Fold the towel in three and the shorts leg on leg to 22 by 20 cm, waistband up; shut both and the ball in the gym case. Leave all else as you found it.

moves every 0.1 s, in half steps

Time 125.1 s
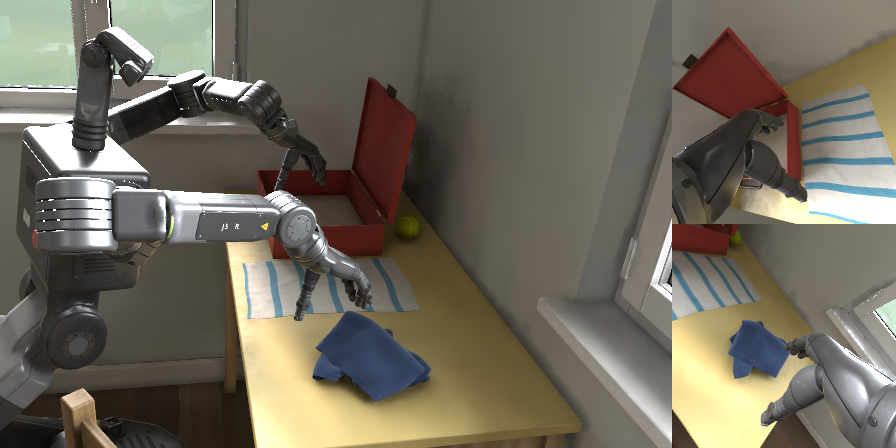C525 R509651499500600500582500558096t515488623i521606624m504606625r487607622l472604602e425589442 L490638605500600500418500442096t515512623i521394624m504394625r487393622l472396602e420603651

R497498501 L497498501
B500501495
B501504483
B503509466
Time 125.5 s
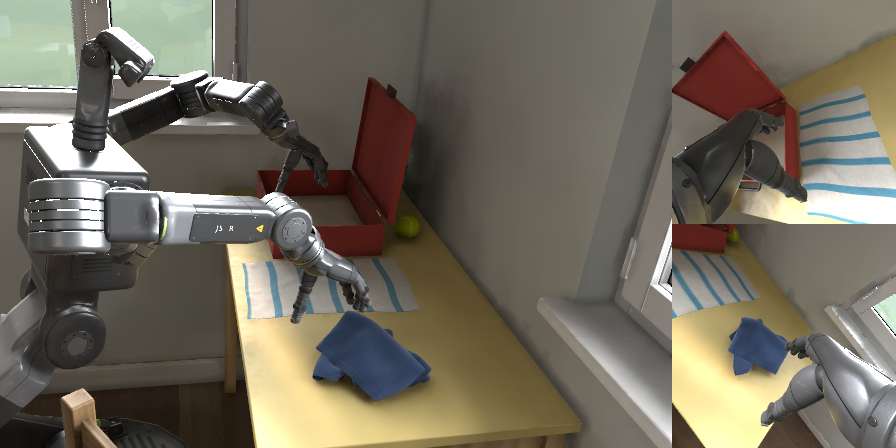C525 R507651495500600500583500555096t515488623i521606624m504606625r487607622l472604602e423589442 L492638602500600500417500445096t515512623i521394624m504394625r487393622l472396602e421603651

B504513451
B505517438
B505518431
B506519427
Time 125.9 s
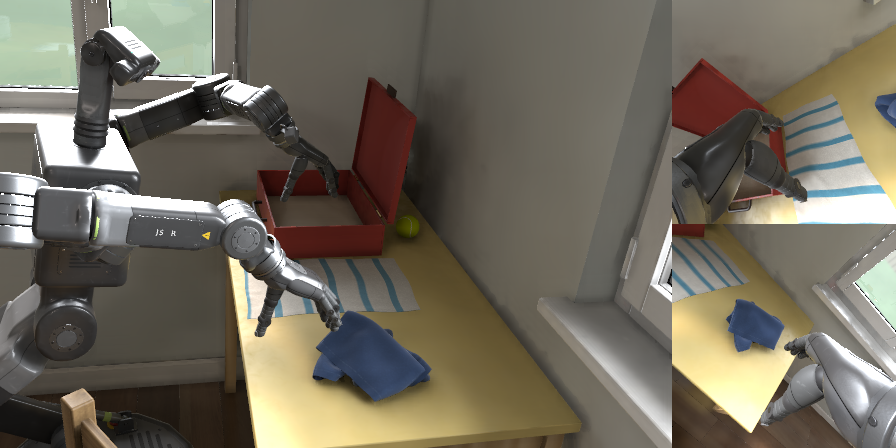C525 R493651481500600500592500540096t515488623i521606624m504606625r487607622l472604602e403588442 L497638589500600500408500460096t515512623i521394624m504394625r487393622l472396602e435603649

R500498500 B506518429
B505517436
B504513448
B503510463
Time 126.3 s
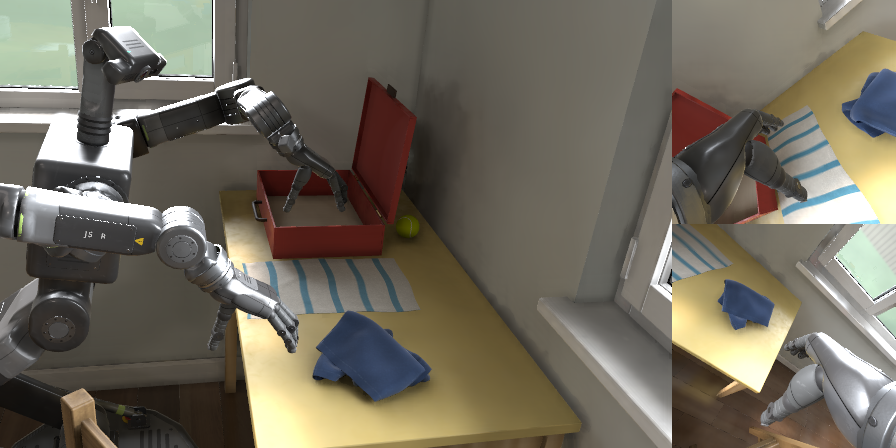C525 R477651468500600500597500524096t515488623i521606624m504606625r487607622l472604602e381589446 L500638574500600500403500476096t515512623i521394624m504394625r487393622l472396602e450603643

B502505479
hold
hold
hold
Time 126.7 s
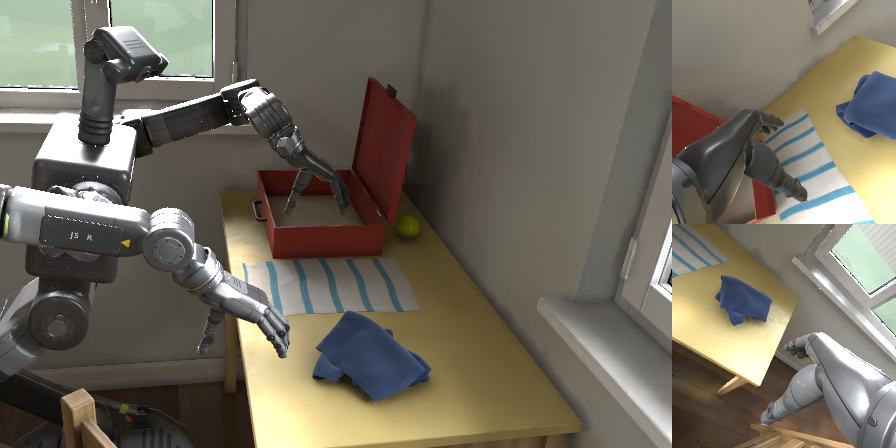C525 R475651466500600500598500521096t515488623i521606624m504606625r487607622l472604602e376589447 L500638572500600500402500479096t515512623i521394624m504394625r487393622l472396602e453603642

hold
hold
R497490501e499508491 L497490501e504508495
R497476501501500498500e494510479 L496474501501500498500e506516489
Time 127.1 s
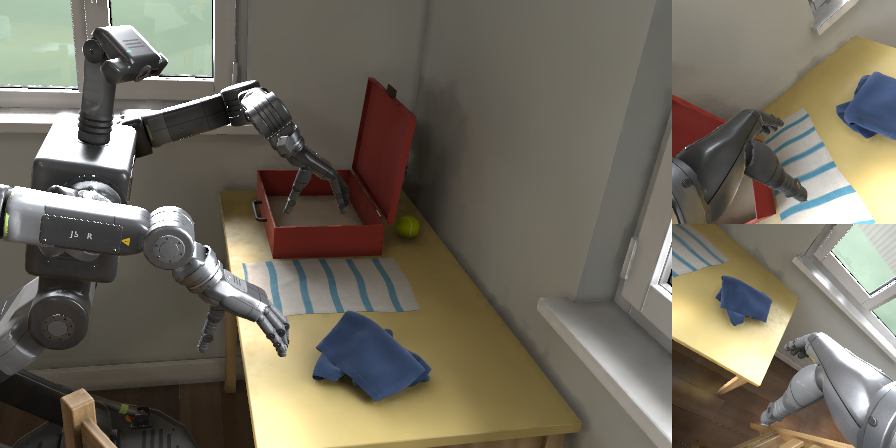C525 R475650467500600500598500521096t515488623i521606624m504606625r487607622l472604602e376589447 L500637572500600500402500479096t515512623i521394624m504394625r487393622l472396602e453604642

R497456501e495502471 L494454498e504512482
R496444501e496488472 L494442500e500506479
R496438501e502478475 L497440501e497502476
R499446502e504472480 L499448504e497498478
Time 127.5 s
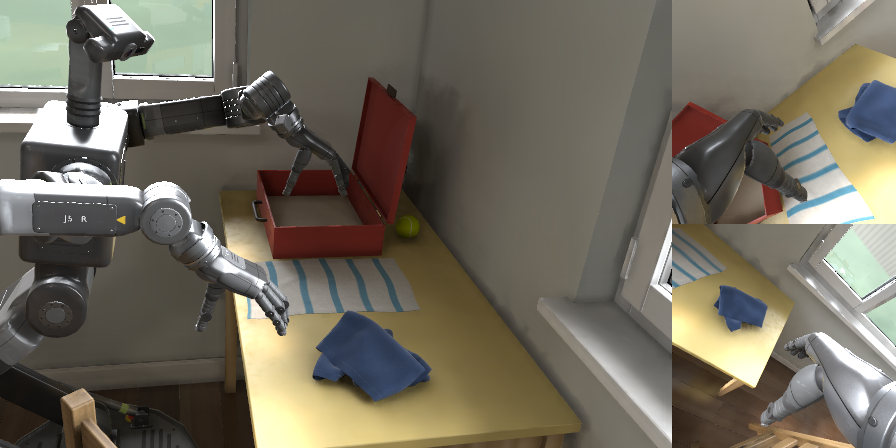C525 R475639466501600501598499521096t515488623i521606624m504606625r487607622l472604602e376588442 L499626572501600500402501479096t515512623i521394624m504394625r487393622l472396602e453605638

R501454503e505470483 L501458503e495496477
R501466503e507468483 L501468503e495502477
R501476503499500502500e509472486 L503480503499500502500e495516477
R501492503e509486492 L501494503e500524481
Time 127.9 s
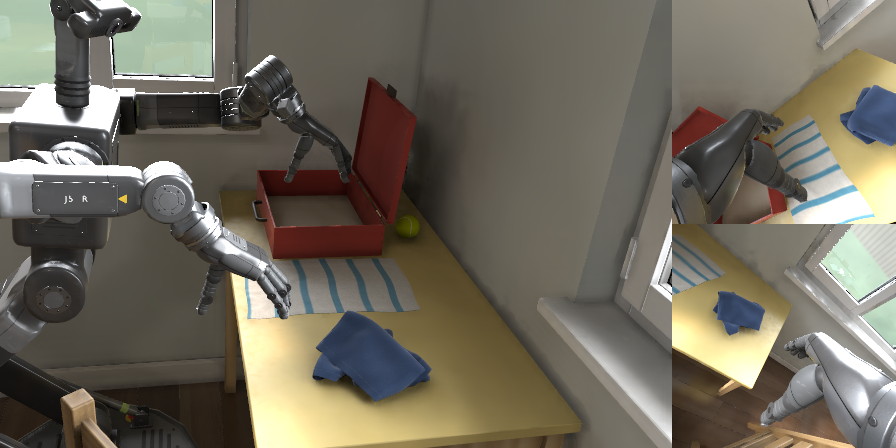C525 R475633466500600501598500521096t515488623i521606624m504606625r487607622l472604602e377581438 L500620572500600500402500479096t515512623i521394624m504394625r487393622l472396602e452606634

L501504503e502520488
hold
hold
hold
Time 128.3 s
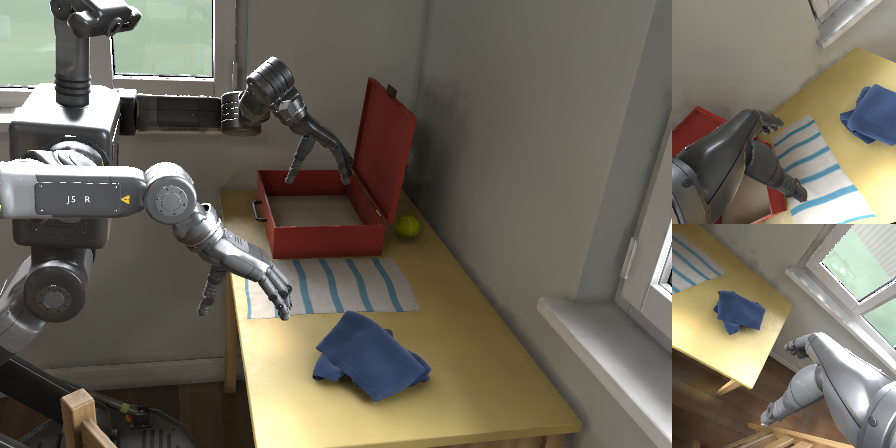C525 R475634467500600500598500521096t515488623i521606624m504606625r487607622l472604602e377581438 L500621572500600500402500479096t515512623i521394624m504394625r487393622l472396602e452608633

L494504506r500501500
R499496502 L490512512t500498501i500502501m500502500r500502500l500501501e496498518
L486522517500502500500t500493502i500504501r500502500e495494530
L483524520t500498501i500502501m500502500r500502500e492490537
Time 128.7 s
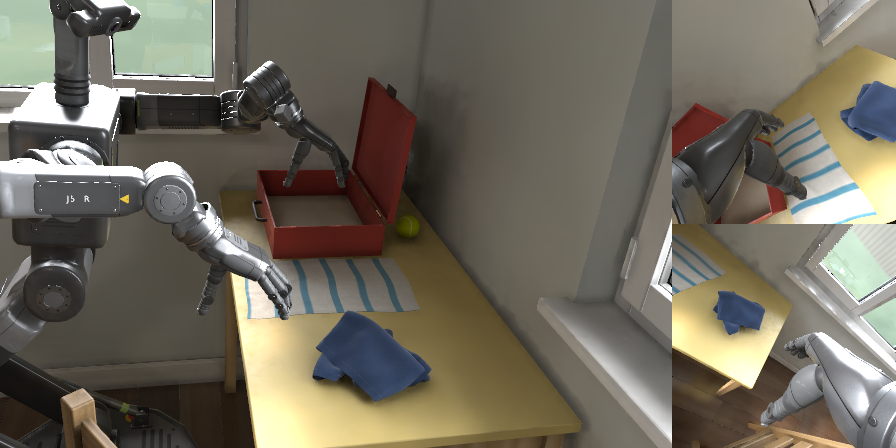C525 R475634466500600500598500521096t515488623i521606624m504606625r487607622l472604602e377581438 L499623573500600500402500479096t515510624i521397625m504395625r488395622l472397603e451608637

L478532522500502500500t500495501i500504501m500502500r500503500l500502501e491496541
L478534524500502500500t500498500i500503500m500503500l500501500e488494544
L474542528500504500500t500496501i500502501m500501500r500503500l500503502e486490550
L471544531500504500500t500486503i500506502m500504501r500505500l500504502e482484555
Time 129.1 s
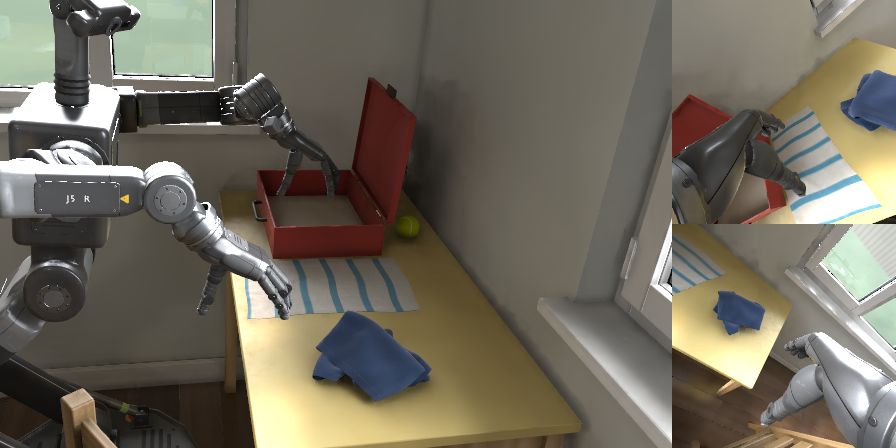C525 R475634467500600500598500521096t515488623i521606624m504606625r487607622l472604602e377581438 L494632578500600501402500481090t515504625i521400626m504398625r488399622l472399604e449607646

L469550532499504502500t500498500i500503500m500505500l500500501e480482555
L469548532499504502500i500502499r500505500l500501500e480492550
L468550534500504500500i500500499m500504500l500501501e480508544
L470550535500504500500t500500499i500501498m500505500r500505500l500505502
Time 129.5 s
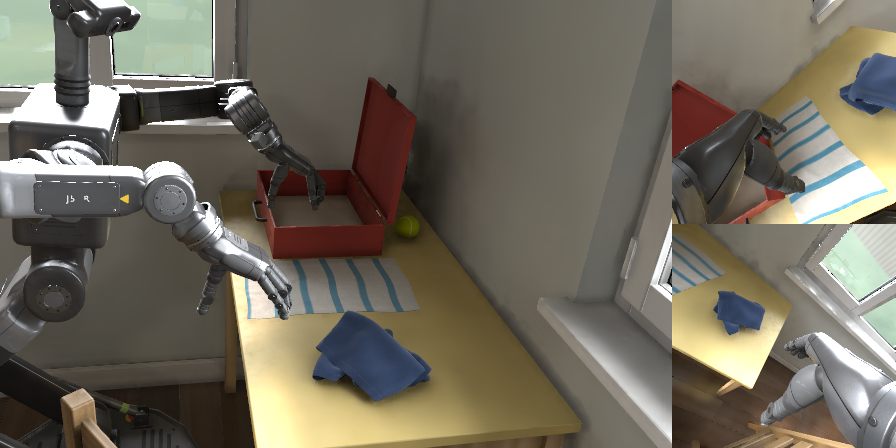C525 R475633466500600500598500521096t515488623i521606624m504606625r487607622l472604602e377581438 L487642585500600500401500484082t515503625i521407628m504404625r488405622l472403606e445606656

L471548533t500497500m500505500l500504502
L471550533499504502500t500497500i500502498m500505500r500505500l500502501
L469550532500504500500t500497500i500499499m500504500l500504502
L471550533500504500500t500497500i500503500m500505500r500505500
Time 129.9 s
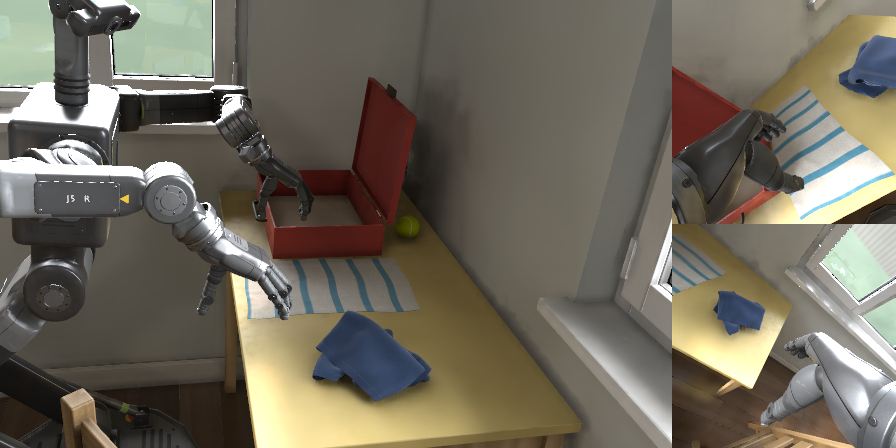C525 R475634467500600500598500521096t515488623i521606624m504606625r487607622l472604602e377581438 L482653591500600500401500487074t515499625i521408626m504410625r488410622l472408608e441612664

L469550532500504500500t500497500m500504500r500503500l501504501
L471548533500504500500t500495500i500503500m500505500r500504500l501505501
L468550534500504500500t500497500i500503500r500503500
L471550533t500495500i500503500m500505500r500505500l500505500
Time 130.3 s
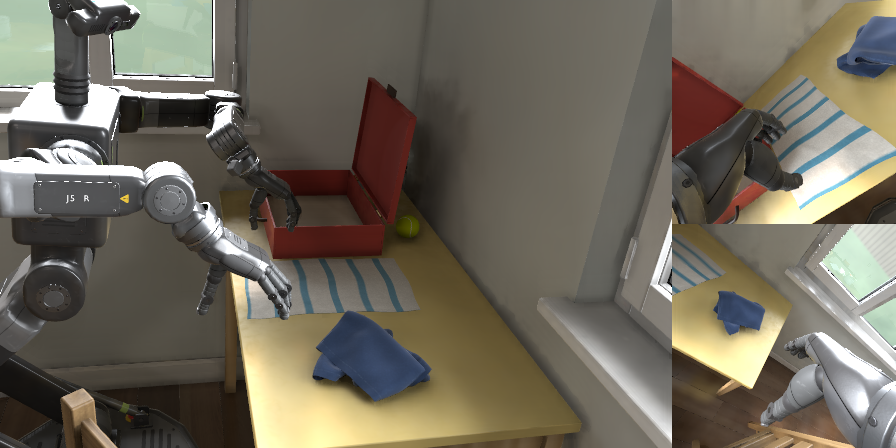C525 R475634467500600500598500521096t515488623i521606624m504606625r487607622l472604602e377581438 L475663597500600500401500489065t515494625i521413626m504415625r488415622l473413609e435618672

L471550533500504500500t500497500i500503500e469520536
L471548533500504500500t500495500i500503500m500505500r500504500l500504500
L472544529i500503500m500503500
L475540526497504501500i500503500m500503500r500503500l500503500
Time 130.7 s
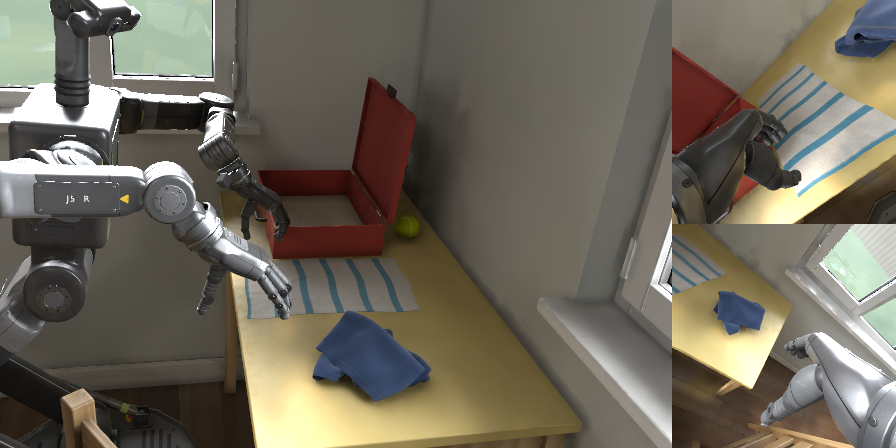C525 R475633467500600501598500521096t515488623i521606624m504606625r487607622l472604602e377581438 L470672603501600500400501491056t515489625i521416626m504421626r488420622l473418609e429623678

L480536523t500497500i500504500
L483532522500502500500t500496500i500504500m500502500r500503500l500502500
L486524519i500504500
L488518513500502500500i500501500
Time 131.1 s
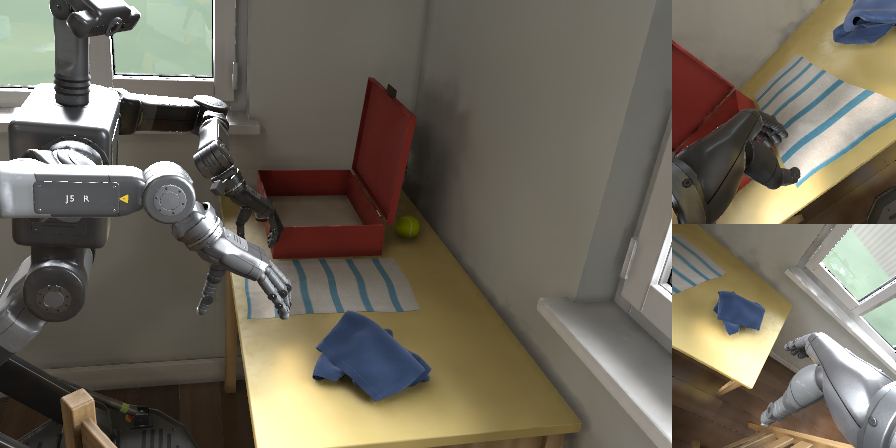C525 R475633467500600500598500521096t515488623i521606624m504606625r487607622l472604602e377581438 L467678607500600500400500493049t515486625i521421626m504423625r488423622l473420609e424626682

L493510508t500487498i500507499m500504499
Lt500498500i500502500m500501500
hold
Lm500498500
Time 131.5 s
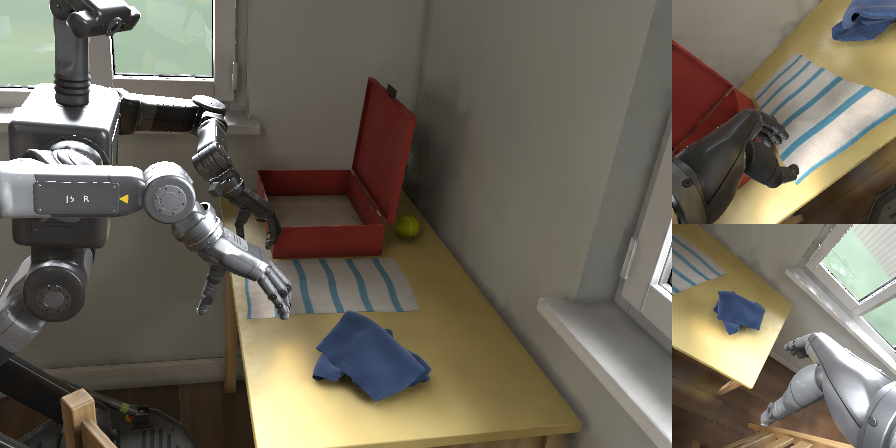C525 R475634466500600500598500521096t515488623i521606624m504606625r487607622l472604602e377581438 L466679607500600500400500494044t515483625i521423626m504424625r488423622l473421609e422627683

hold
hold
hold
L501498504
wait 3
R501500503
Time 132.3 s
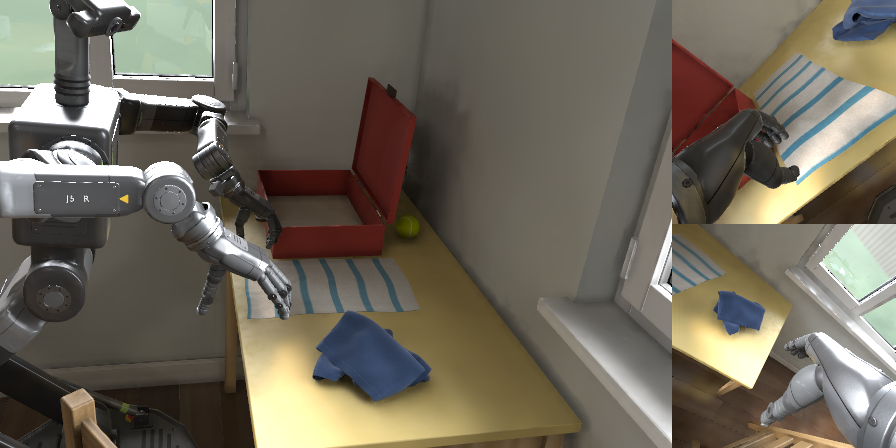C525 R475633467500600500598500521096t515488623i521606624m504606625r487607622l472604602e377581438 L466679608500600500400500494045t515483625i521423626m504423625r488423622l473421609e422627684

R502504507
R504514514503500503500e511514491
R505526523504498506500e521526486
R509536530508498509500e533534483
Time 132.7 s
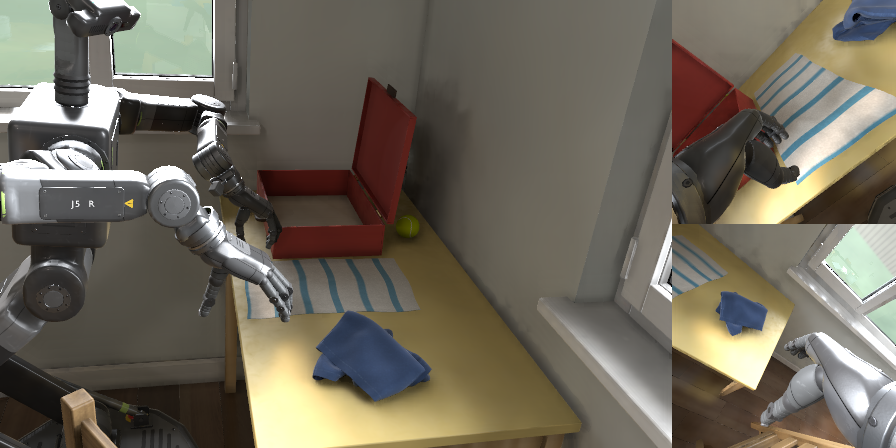C525 R476635468499600502598501521096t515488623i521606624m504606625r487607622l472604602e380583437 L466679608500600500400500494045t515483625i521423626m504423625r488423622l473421609e422627684

R510546541507498511500e542540482
R513554552509496511500e552548481
R515558566508494513500e563554480
R516562576508494513500e573562483
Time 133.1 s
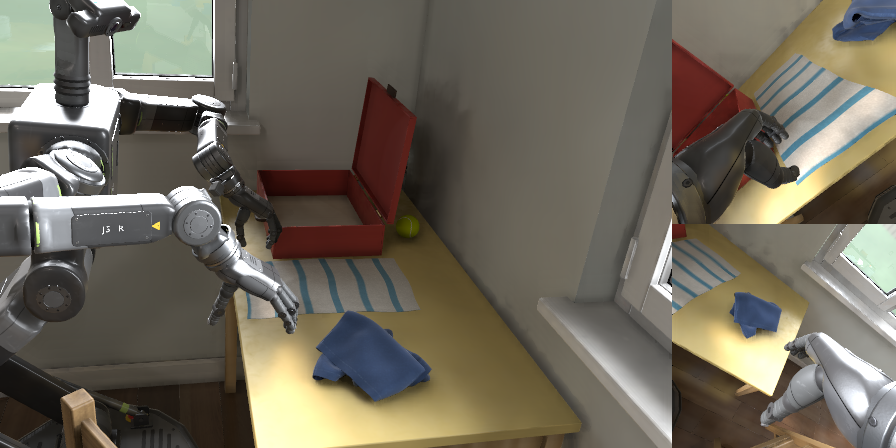C525 R478647478490599508597508525096t515488623i521606624m504606625r487607622l472604602e390593433 L466679607500600500400500494045t515483625i521423626m504423625r488423622l473421609e422627684

R514562588505494512500e585564491
R512562600503492511500e593562498
R512558607501490511500e601560505
R509552616501488509500
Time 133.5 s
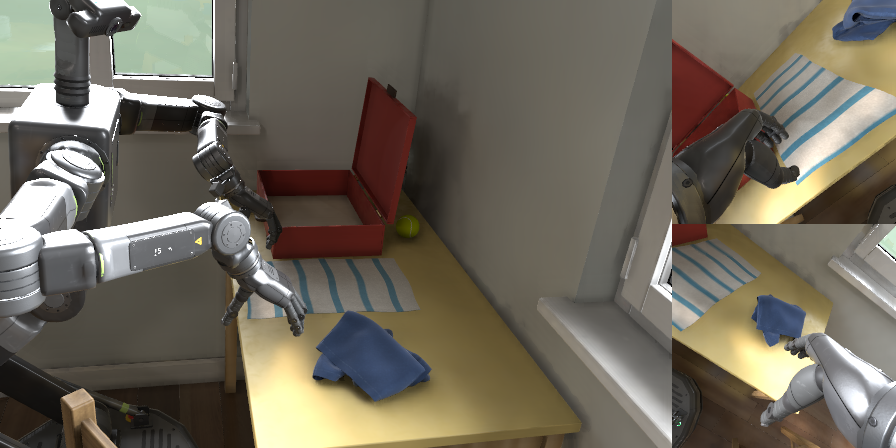C525 R480658494482598510595514529096t515488623i521606624m504606625r487607622l472604602e408605432 L466679608500600500400500494045t515483625i521423626m504423625r488423622l473421609e422627684

R505546621499488504500
R500538624497488501500e610546537
R498530623494486498500e613536549
R495520620494486494500e610524558
